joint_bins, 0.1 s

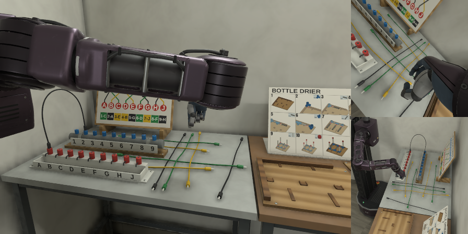R joints 69 64 -70 96 85 -69 8, 491 -270 182, -29 1 -96, 88 41 -26, 11, tips 14 22 91, 14 56 92, 5 36 62, -8 34 55, -18 33 50. Torso joints 711. Base. Camera -172 -535 420, 87 42 -27, 43 -90 -1

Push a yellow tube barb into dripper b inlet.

128 128 128 129 128 128 128 36 128 128 128 128 128 128 128 128 128 128 128 128 128 128 128 128 124 129 123
